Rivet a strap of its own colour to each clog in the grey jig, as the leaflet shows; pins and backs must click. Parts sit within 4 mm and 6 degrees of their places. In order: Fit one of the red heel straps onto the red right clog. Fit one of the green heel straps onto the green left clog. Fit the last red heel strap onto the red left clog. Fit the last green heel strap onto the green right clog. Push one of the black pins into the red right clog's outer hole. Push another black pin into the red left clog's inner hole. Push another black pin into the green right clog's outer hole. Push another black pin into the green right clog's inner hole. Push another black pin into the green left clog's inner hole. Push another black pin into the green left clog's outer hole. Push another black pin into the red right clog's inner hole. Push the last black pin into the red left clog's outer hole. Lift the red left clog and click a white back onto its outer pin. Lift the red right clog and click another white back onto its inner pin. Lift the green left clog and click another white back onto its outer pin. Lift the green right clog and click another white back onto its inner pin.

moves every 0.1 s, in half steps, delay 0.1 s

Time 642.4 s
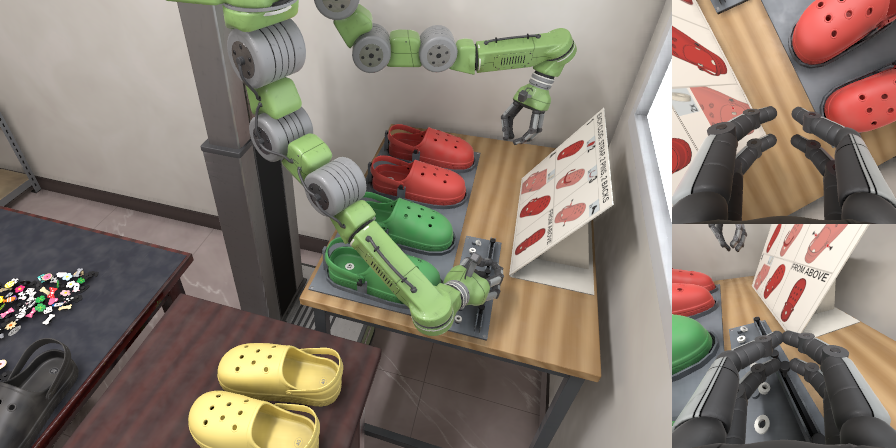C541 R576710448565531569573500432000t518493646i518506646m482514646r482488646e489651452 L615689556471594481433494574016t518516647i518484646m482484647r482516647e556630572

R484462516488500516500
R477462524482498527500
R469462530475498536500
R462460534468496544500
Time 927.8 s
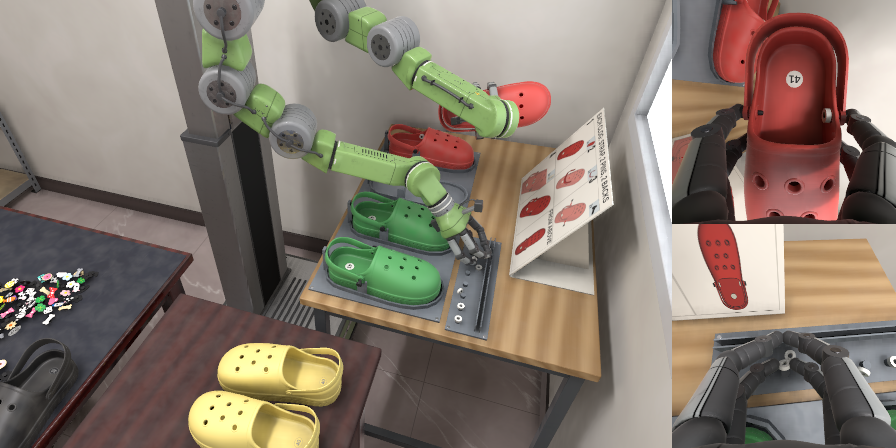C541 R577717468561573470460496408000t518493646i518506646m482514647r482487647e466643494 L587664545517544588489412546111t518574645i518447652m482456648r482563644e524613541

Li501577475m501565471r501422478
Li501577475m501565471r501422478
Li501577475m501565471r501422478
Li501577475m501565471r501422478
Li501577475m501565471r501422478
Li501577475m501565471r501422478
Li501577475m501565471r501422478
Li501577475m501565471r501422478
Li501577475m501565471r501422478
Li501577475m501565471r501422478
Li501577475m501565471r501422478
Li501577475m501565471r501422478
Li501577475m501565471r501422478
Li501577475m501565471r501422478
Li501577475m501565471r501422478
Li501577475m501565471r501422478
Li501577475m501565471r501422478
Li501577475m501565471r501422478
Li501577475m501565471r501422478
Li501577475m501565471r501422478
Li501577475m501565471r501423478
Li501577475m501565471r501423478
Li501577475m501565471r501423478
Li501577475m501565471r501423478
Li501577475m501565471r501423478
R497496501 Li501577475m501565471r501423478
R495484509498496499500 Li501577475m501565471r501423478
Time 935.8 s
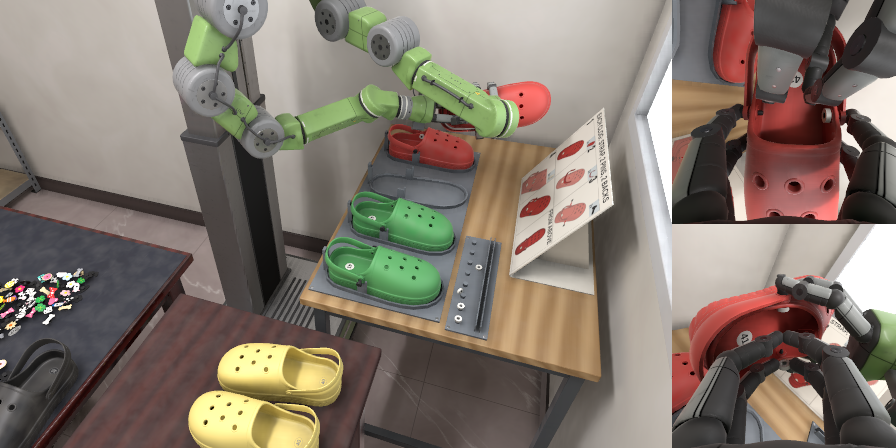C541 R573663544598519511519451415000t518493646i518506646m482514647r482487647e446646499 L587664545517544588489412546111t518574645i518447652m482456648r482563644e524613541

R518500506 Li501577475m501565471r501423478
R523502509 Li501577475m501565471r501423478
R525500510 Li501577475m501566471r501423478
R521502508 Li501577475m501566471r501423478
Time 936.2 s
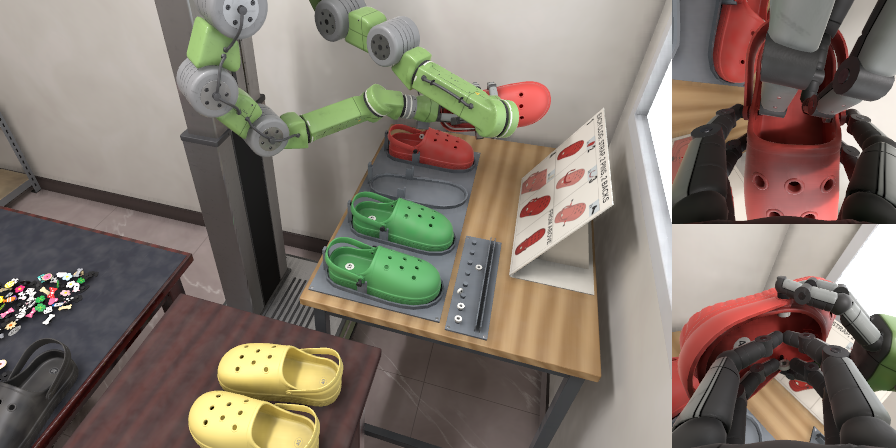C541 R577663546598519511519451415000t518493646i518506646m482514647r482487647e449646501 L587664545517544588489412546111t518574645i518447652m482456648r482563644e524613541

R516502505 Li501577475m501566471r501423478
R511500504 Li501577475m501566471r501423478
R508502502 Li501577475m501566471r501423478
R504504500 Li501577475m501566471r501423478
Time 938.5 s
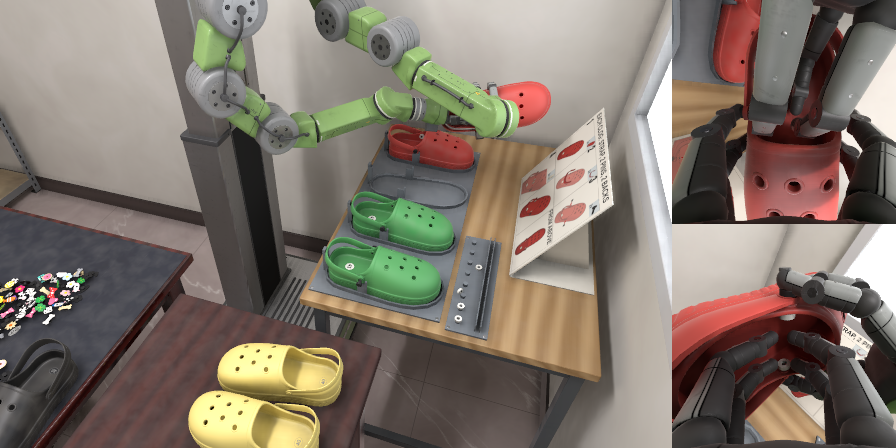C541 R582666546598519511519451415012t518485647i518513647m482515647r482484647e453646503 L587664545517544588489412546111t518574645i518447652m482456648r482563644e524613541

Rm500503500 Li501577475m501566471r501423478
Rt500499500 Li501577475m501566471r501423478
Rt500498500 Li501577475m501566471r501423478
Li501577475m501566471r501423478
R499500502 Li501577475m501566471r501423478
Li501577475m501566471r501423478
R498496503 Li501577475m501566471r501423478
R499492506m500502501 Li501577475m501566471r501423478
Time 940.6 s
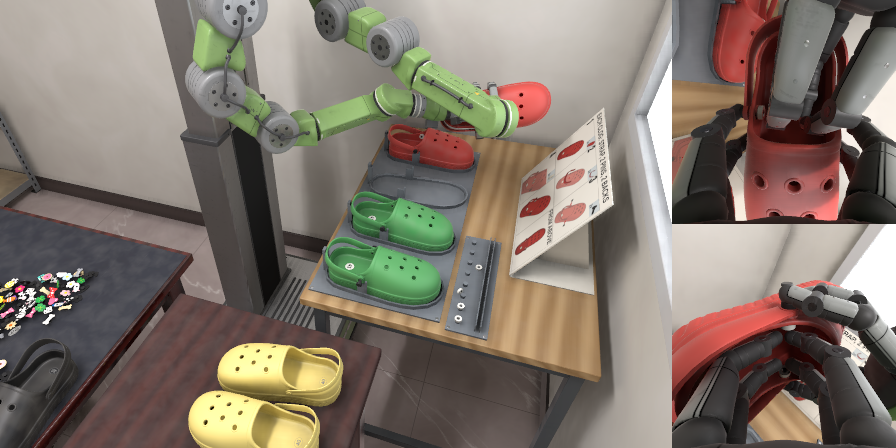C541 R582664548597519512520451415000t518492647i518508647m482508647r482490647e454646503 L587664545517544588490412546111t518574645i518447652m482456648r482563644e524613541

Rt500501500i500498499m500497499r500502500 Li501577475m501566471r501423478
R498502499t500505498i500492497m500493497r500507498 Li501577475m501566471r501423478
R499504497i500493497m500494497r500506497 Li501577475m501566471r501423478
R499506495t500505498i500492497m500493497r500507497 L496494502i501577475m501566471r501423478
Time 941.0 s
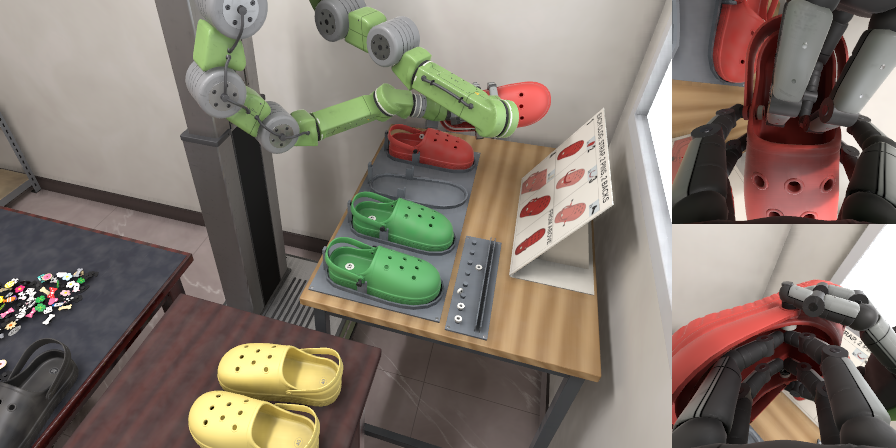C541 R583664548597519512520451415000t518494647i518506647m482505647r482492647e454646503 L587664545517544588489412546111t518574645i518447652m482456648r482563644e524613541

R499506495t500505498 L497492505i501577475m501566471r501423478e497508505
R499506495e500502500 L497490505i501577475m501566471r501424478e496516507
R499510495e502494501 L497488505t500448503i501577475m501567470r501424478e497512505
R497514494i500493497m500495498r500505498e500496500 L499484506i501578475m501567470r501424478e498504503
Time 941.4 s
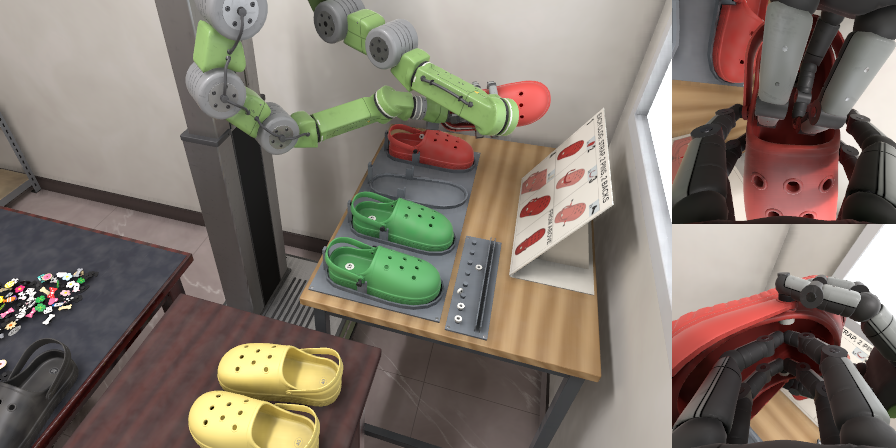C541 R583664547598518512519451415000t518494647i518506647m482504647r482493647e454646503 L587663545517544588489412546111t518573645i518446652m482455649r482562644e524615542

R495518493m500495497r500504498 L499484509i501579474m501568469r501425478
R496522491t500504498 L500484507t500449502m501568470r501426477
R494524490m500496498r500503498 L500480507t500450501i501580476m501569470r501426477
R494528487m500497498 L502478508t500442499i500575481m500568471r500424475
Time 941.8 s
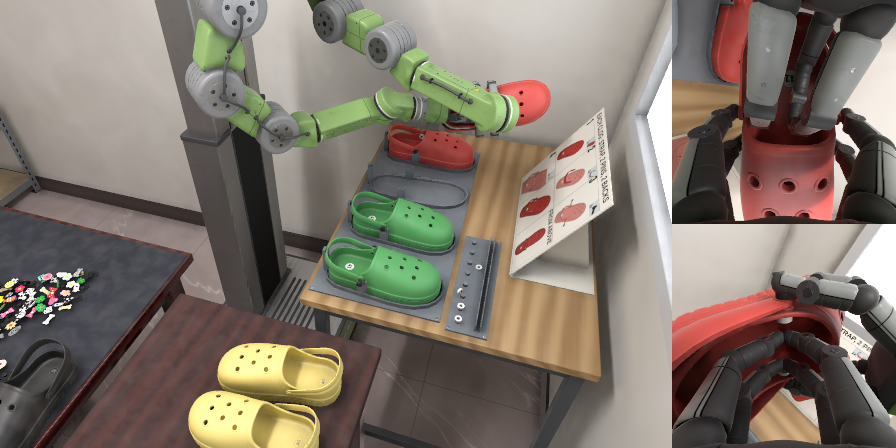C541 R583665547598517512519452415000t518494647i518506647m482504646r482493646e454646503 L587662546517545588489412547110t518568647i518442651m482451648r482557645e523615543

R494532487i500494497r500502498 L501478510r500425474
R494532487m500498498 L502476508t500446497i500578482
R492534486t500503498r500501499 L504474509t500449496i500581484m500575473
R492536486 L504474509r500432472
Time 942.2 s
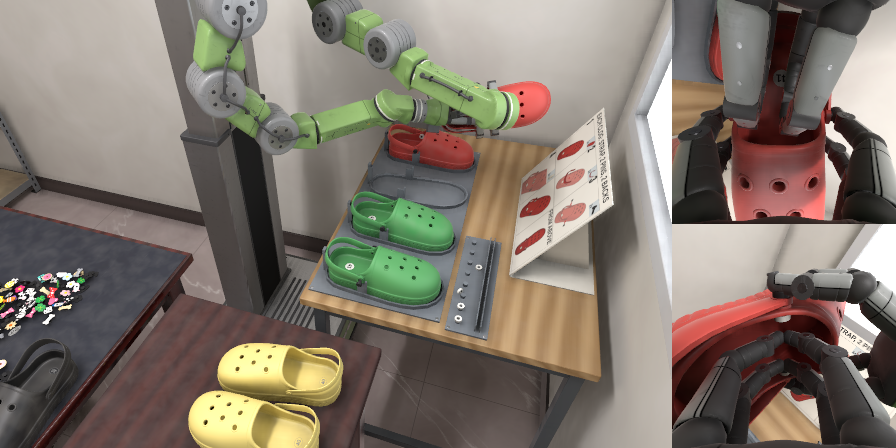C541 R583665546598517512519452415000t518494647i518506647m482505646r482494645e454647503 L587660546517545588489412547110t519558650i518432648m482441646r482548648e523615544

R490538485m500498499 L504474509i500584486m500578474r500434472
R490538485i500495498r500500499 L504474509
Lt500456494i500587488
Li500588489m500582476
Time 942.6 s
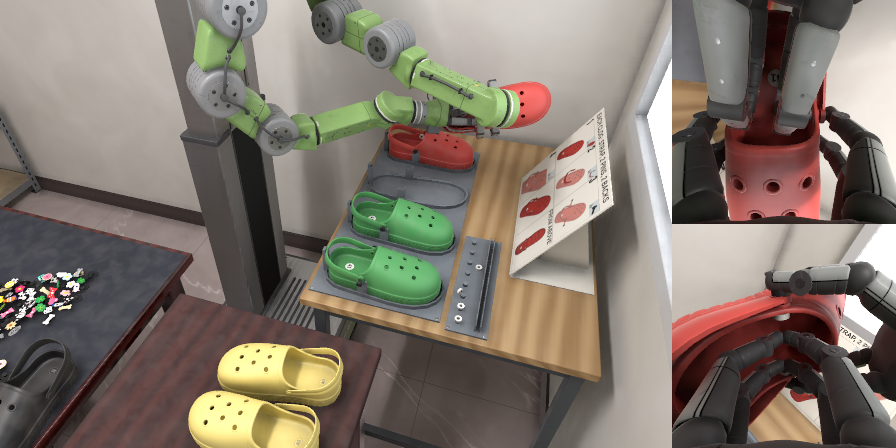C541 R583666546598516512519451415000t518493646i518506647m482506645r482493645e453647503 L587660547516545588489412547110t519552651i518426645m482435644r482542648e522615544

Li500588489
Rt500503498
Rm500498499
L503478506503502499500
hold
Ri500496498
Rt500503499
Rr500499500
Rm500499499
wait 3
Rt500502498
hold
hold
Rt500503499
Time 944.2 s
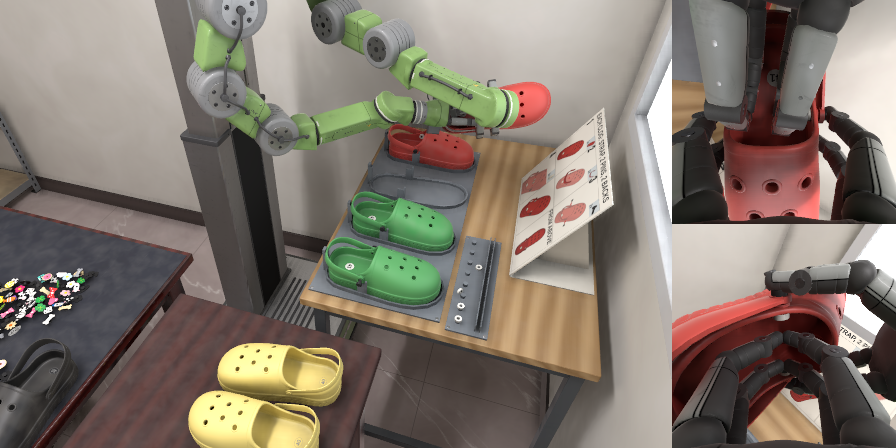C541 R583666546598516512519451415000t518493646i518505646m482506645r482493644e453647503 L587660547517544588489412546110t519551651i518426645m482435644r482542648e522615544

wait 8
R492528491t500502499m500499500
R491520495
R493508500
R495500504i500497498
R494492506 L502484504
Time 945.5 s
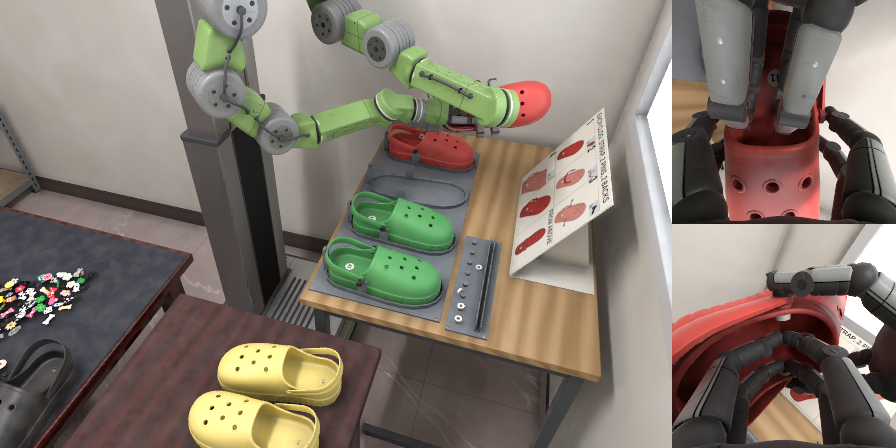C541 R583665546598517512519451415000t518492646i518505646m482507645r482492644e454646503 L587659547517544588489412546110t519552651i518426645m482435644r482542648e522615545

R492486507m500497499 Lt500457494m500582476
R485484505i500497499m500495498r500502500 Li500587489
R476486502r500503500 Li500586489m500581477
R464488495 Li500585489m500580477
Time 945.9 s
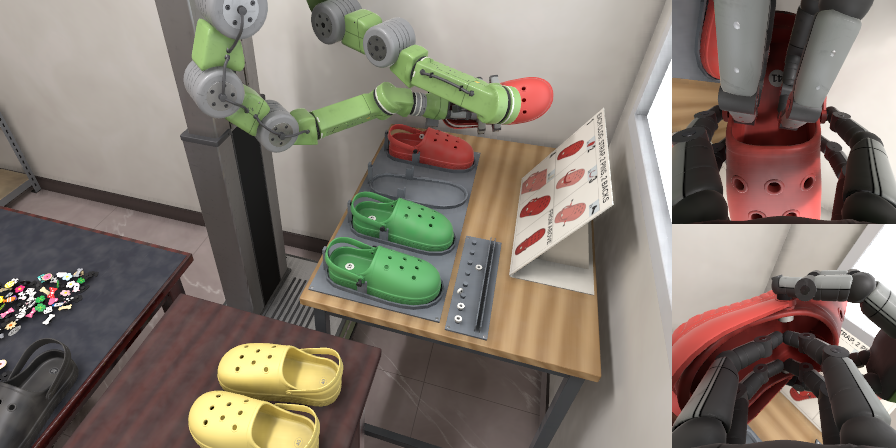C541 R582662547598519511520451415000t518493646i518506646m482506645r482492644e453645503 L588657548517543588489412546110t518553651i518428646m482437644r482544648e522615545

R450492490m500497499 Lt500455494
R436492486
R427492483
R425496473498502499500
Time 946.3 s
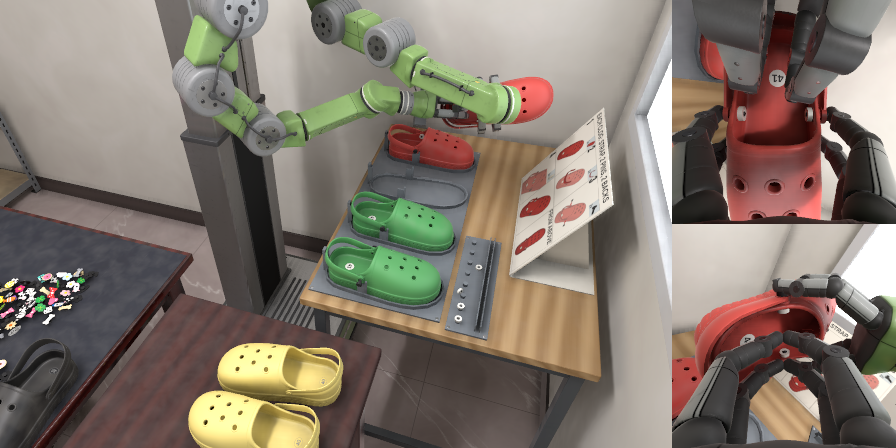C541 R572660545597519512520451415000t518493646i518506646m482506645r482492645e445645498 L588657548517544588489412546110t518554651i518428646m482437644r482544648e522615545

R432500461498506499500t500499500i500502501m500502501r500498501
R452510440499510502500
R472520421499516502500m500501501r500499501
R492526398498522503500i500500501r500501501 Li500584490
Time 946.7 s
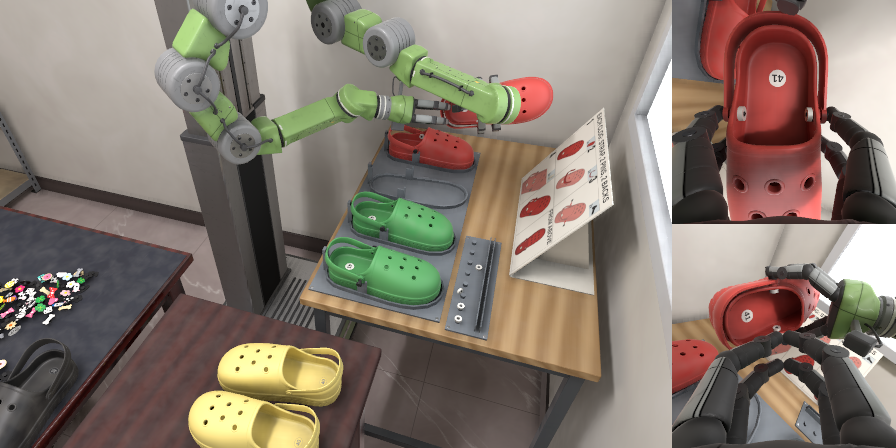C541 R559661536598520508517451415000t518492646i518507647m482507646r482491646e432644490 L588657548517543588489412546110t518554651i518428646m482437644r482544648e522615545

R506528381498528503500t500501501i500499500m500499501e478496506 L496502502499500502500
R510524372498532503500m500498500r500503500e486498513 L482518508491502508500
R507520368497534501500t500499500i500497498m500498499r500501499e490502517 L461536515479506516500
R503516368501534498500t500503498i500491496m500492496r500507497 L445552519471508522500
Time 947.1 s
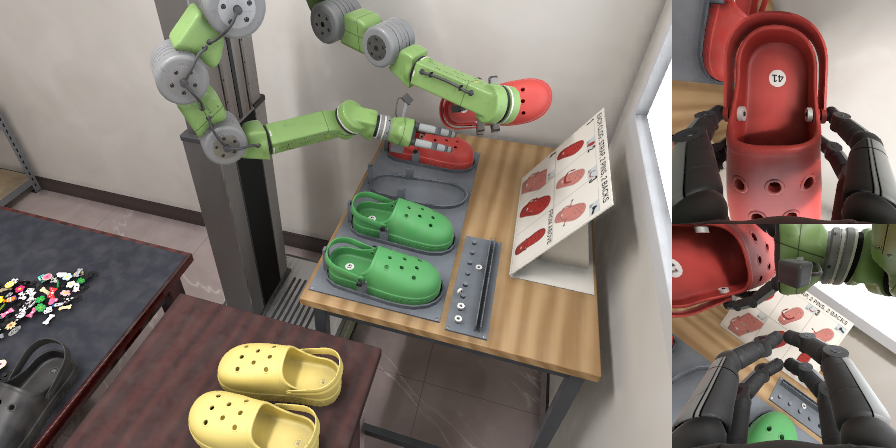C541 R559667511597523490503450413000t518492647i518507647m482507647r482492647e426644491 L587659548516546587492413548110t518554651i518428646m482437644r482544648e521615546

R497514369502532497500t500506497i500488495m500489495r500510496 L437558517465508528500
R497518381503528495500 L429564512462508534500
R498518400503522495500t500502499i500495498m500496498r500504498 L424566507458506536500
R499516426504516498500i500496498 L421566501456506539500
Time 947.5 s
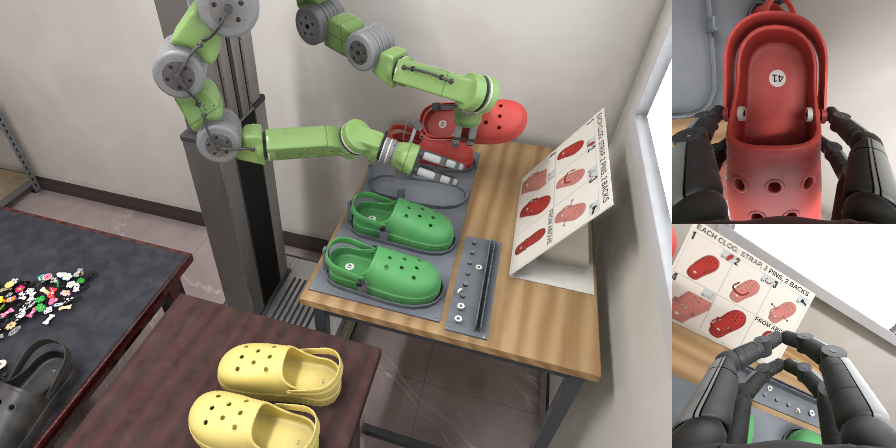C541 R559670484593521470483452414000t518492646i518504646m482505646r482493646e425645495 L574672550510569572512428568110t518554651i518428646m482437644r482544648e511622557

R499512453504510498500 L421560496456504539500
R499508478501506498500m500496498 L421556493457500538500
L423552493458496536500
L434544494464492530500
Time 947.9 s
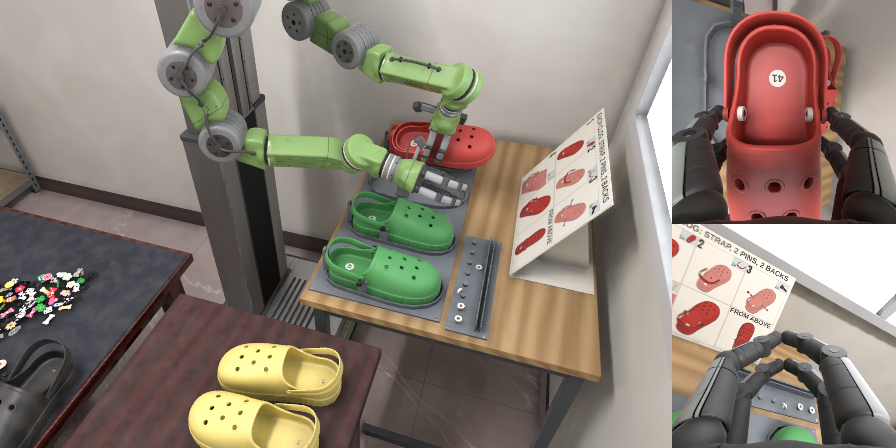C541 R559673472591520463475454415000t518491646i518504646m482505646r482493646e426647497 L557686549490588546531459586110t518554651i518428646m482437644r482544648e502625568

Rr500504499 L446534497472492525500
R500498500 L463522500478494518500
Rt500502499 L478514499487494511500i500583490
Rm500497498r500504498 L488506500493496505500
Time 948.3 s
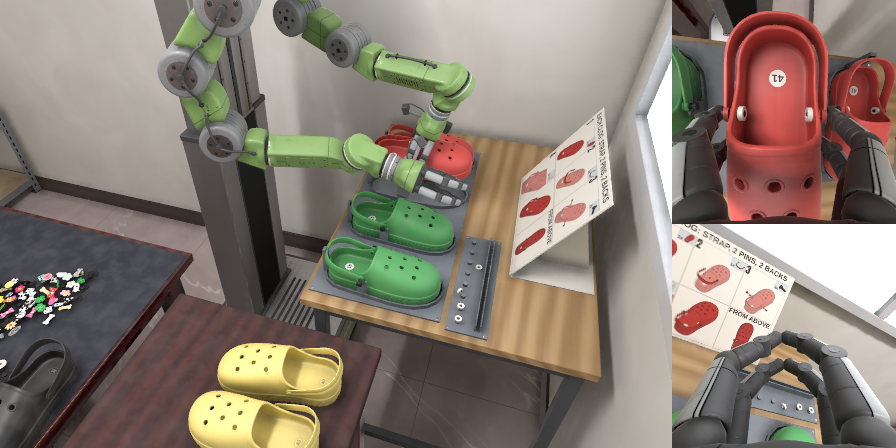C541 R559673472591520463475454415000t518491646i518504646m482506646r482493646e426647497 L545694547472593525532485593110t518554651i518428646m482437644r482544648e498627574

hold
Lr500436471
Ri500497499m500496499
Rr500503499
hold
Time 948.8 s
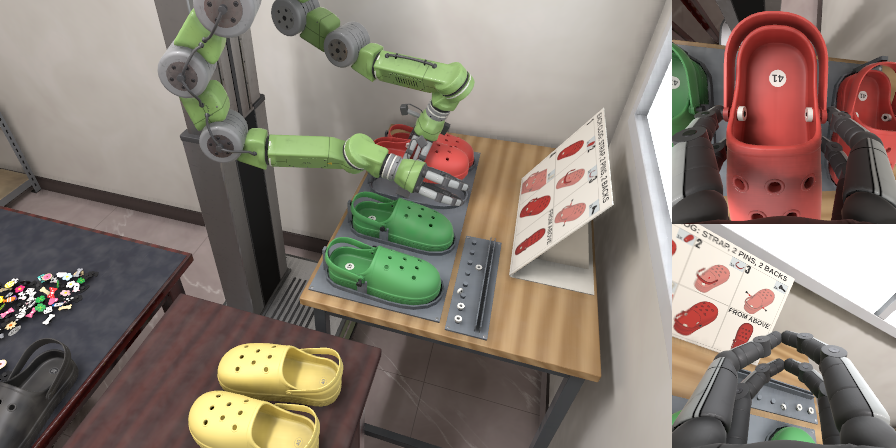C541 R559673472591520463475454415000t518491646i518504646m482506646r482493646e427647497 L543695547470593521531488594110t518554651i518428646m482437644r482544648e498627575

hold
Ri500496498 L499500502503502499500i499583490
L499502502504506500500
L499508502504506500500
L500512500
L500518500i499582491
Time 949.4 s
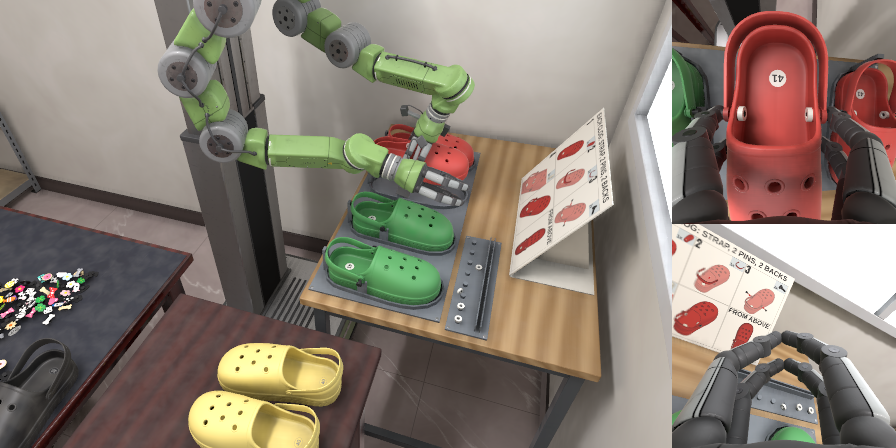C541 R559673472591520463475454415000t518491646i518504646m482506646r482493646e427647497 L543696548470592525534486593110t518554651i518428646m482437644r482544648e498627574

L499524502i499582491
L496524502i499582491
L497518501i499582491
L497510501i499582491
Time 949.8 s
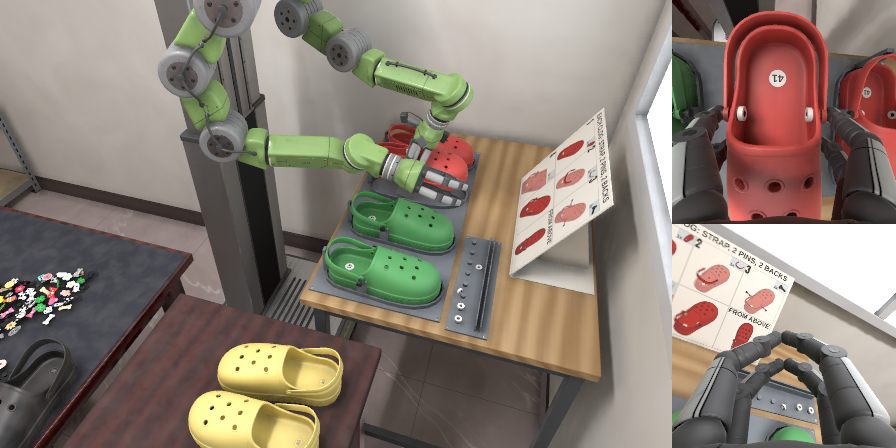C541 R559673472591520463475454415000t518491646i518504646m482506646r482493646e427647497 L543701548470592525534486593110t518554651i518428646m482437644r482544648e499630574

L496506500i499582491
Li499582491
L495500497i499582491
L495500497i499582491r499436472
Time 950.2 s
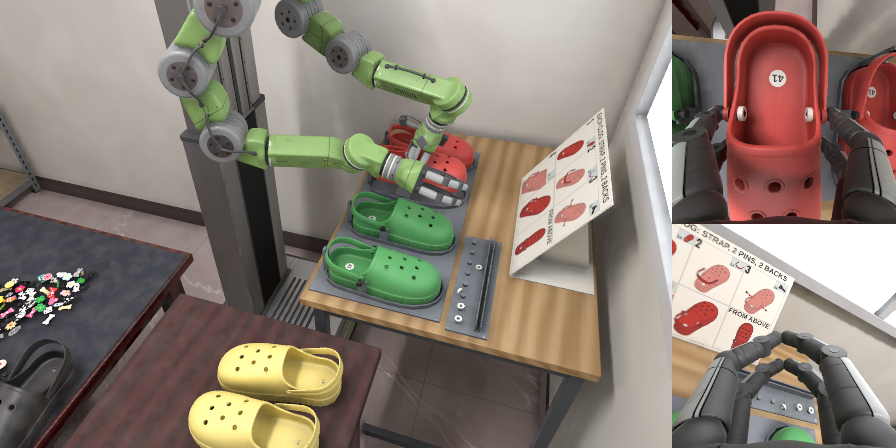C541 R559673472591520463475454415000t518491646i518504646m482506646r482493646e427647497 L543702547470592525534486593110t518554651i518428646m482437644r482544648e499631574

L497500498i499582491r499436472
L497502498497500501500i499581491m499579477r499436471
L498502499495500501500i499581491m499578478r499435471
L499504502492500502500t500453494i499580491m499578478r499435471
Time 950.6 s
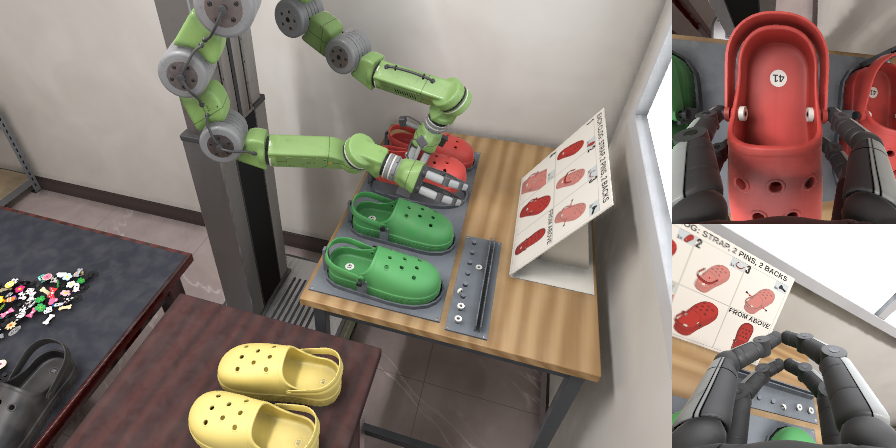C541 R559673472591520463475454415000t518491646i518504646m482506646r482493646e427647497 L543703547470592524534486593110t518555650i518429646m482438644r482545648e499631574

L498508503492500502500i499580491m499577478r499434471
Rm500497498 L498510503492500502500i499579491m499577478r499434471
L500510504492500502500i499579491m499577478r499434471
L499506502494500503500i499579492m499577478r499434471
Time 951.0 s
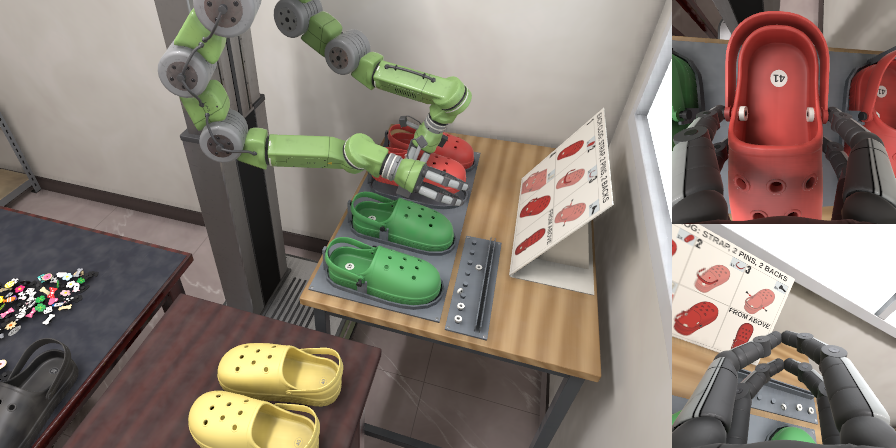C541 R559673472591520463475454415000t518491646i518504646m482506646r482493646e427647497 L543704548469593519534492594110t518555650i518429647m482439644r482545648e498632576

Li499579492m499577478r499434471
Li499579492m499577478r499434471
Li499579492m499577478r499434471
L498498499i499579492m499577478r499434471
Ri500497499 Li499579492m499577478r499434471
Rt500502499 L499504502498500499500t501452494i499579492m499577478r499434471
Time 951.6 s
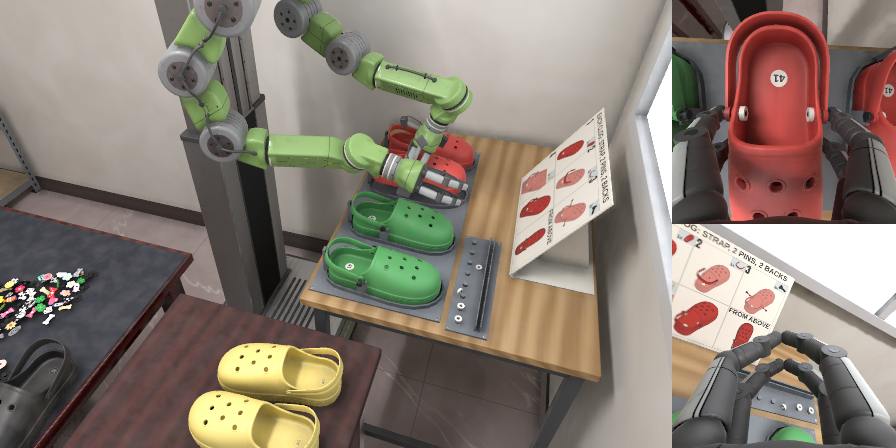C541 R559673472591520463475454415000t518491646i518504646m482506646r482493646e427647497 L543705548467593517534495594110t518555650i518429647m482439644r482545648e498633576

L501510503494500499500i499579492m499577478r499434471
Ri500497498 L501516503493500496500i499579492m499577478r499434471
L503518502496500495500i499578492m499577478r499434471
Rm500496499 L501520503498500496500i499578492m499577478r499434471
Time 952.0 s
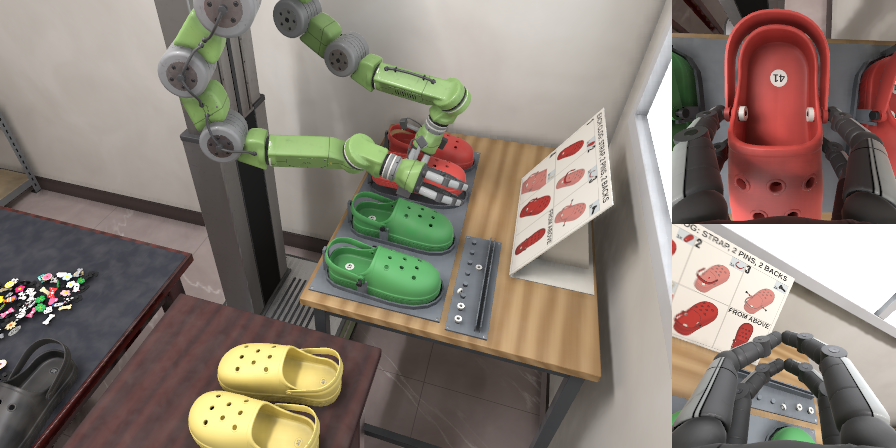C541 R559673472591520463475454415000t518491646i518504646m482506646r482493646e427647497 L543708548469594514534498594110t519555650i518429647m482438644r482545648e497634577

L502520501499500495500i499578492m499577478r499434471
L500520500i499578492m499577478r499434471
L500518500i499578492m499577478r499434471
L499512502500500500500i499578492m499577478r499434471
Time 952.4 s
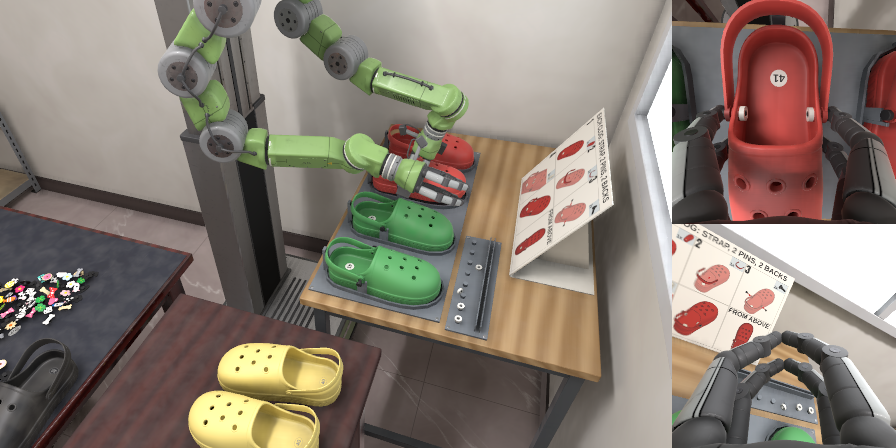C541 R559673472591520463475454415000t518491646i518504646m482506646r482493646e427647497 L544713548471595513534497594110t519555651i518429647m482439644r482545648e497637577

L497508501501500503500i499578492m499577478r499434471
Ri500496499 L497506501501500505500i499578492m499577478r499434471
L500504500501500505500t500455496i499571496m499571483r499439476
Lt500480501i499533505m500535500r500469495
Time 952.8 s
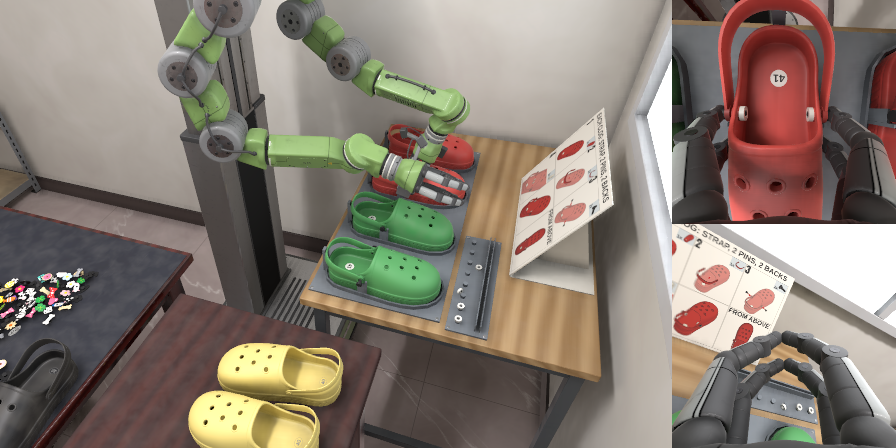C541 R559673472591520463475454415000t518491646i518504646m482506646r482493646e427647497 L544715548468594514534498594110t519555651i518429647m482438644r482545648e499637576

Lt500501500i500500501m500500501r500500501
L497500501500500500500t500501500i500499500m500499500r500501500
Lt500501500i500498500m500498500r500501500
Lt500501500i500499500m500499500r500501500
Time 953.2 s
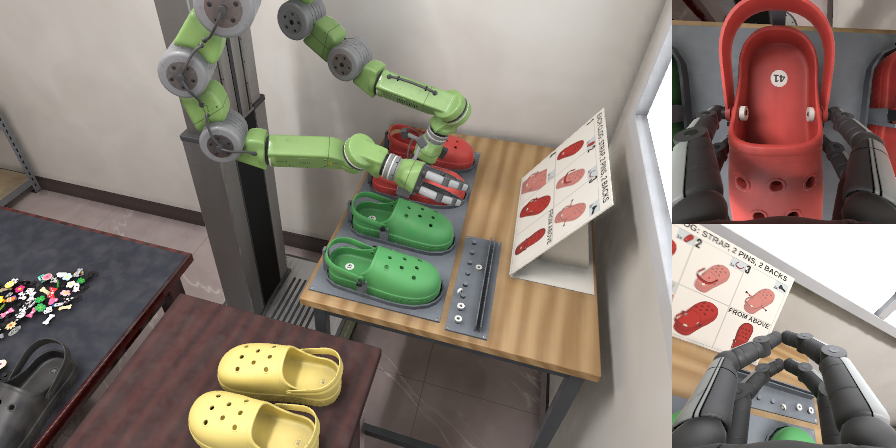C541 R559673472591520463475454415000t518491646i518504646m482506646r482493646e427647497 L544715548467593515534497594117t519558650i518426646m482436644r482548648e500637576

Lt500502500i500498499m500497500r500502500
Lt500511498i500492495m500490500r500517499
Lt500517495i500485490m500487500r500527497
Lt500514496i500488493m500491501
Li500495497m500497501
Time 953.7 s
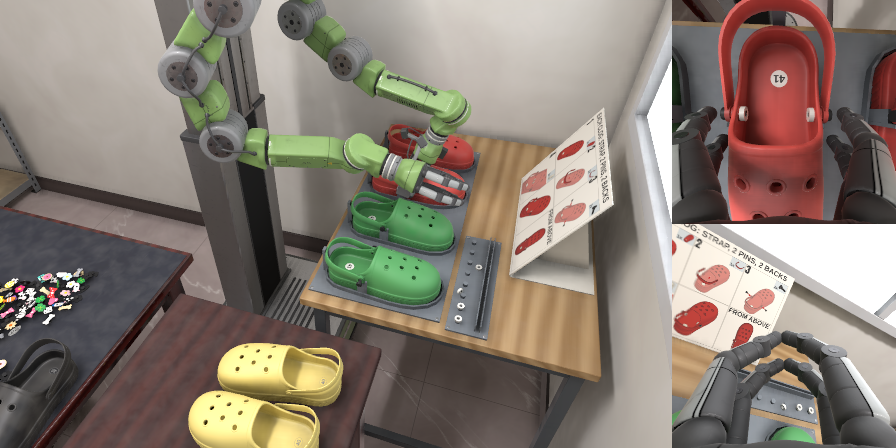C541 R559673472591520463475454415000t518491646i518504646m482506646r482493646e427647497 L544715548467593514534497594126t519571647i518416640m482424644r482568647e500637576

Li500502501
Li500505503
Li500505503
Li500505503m500501500
